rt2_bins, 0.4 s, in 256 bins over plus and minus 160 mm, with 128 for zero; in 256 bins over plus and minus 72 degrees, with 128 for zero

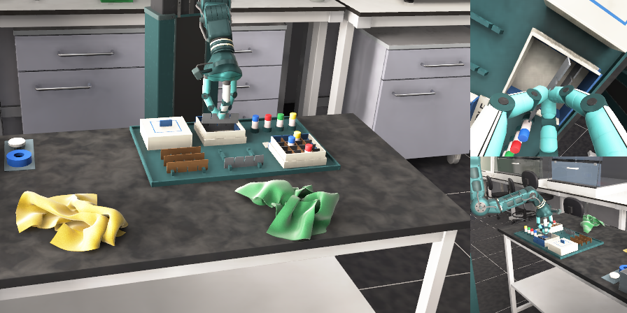R 397 -151 921, 6 -2 -100, -97 24 -7, 0, tips 0 -9 153, 7 4 152, -7 4 152. Base. Camera 1728 -956 1584, -75 48 -45, 51 86 7

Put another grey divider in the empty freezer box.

0 128 128 122 132 127 128 255 128 128 128 128 128 128 128 128 128 128 128 128
